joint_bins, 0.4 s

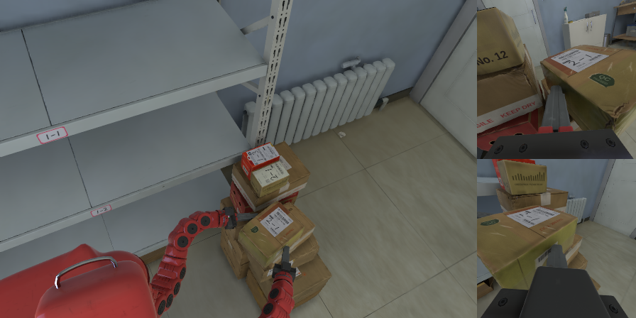R joints -18 10 0 20 41 -17 -39, 712 184 774, 60 73 -33, 76 -64 -3, 0. L joints 47 5 -6 26 48 -25 -61, 669 362 776, 93 -20 -30, -24 -96 -11, 0. Torso joints 526. Camera 181 -211 2189, 32 49 -81, 89 -46 7

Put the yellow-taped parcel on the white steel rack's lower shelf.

116 114 124 145 91 123 163 1 150 121 129 136 146 118 122 0 128
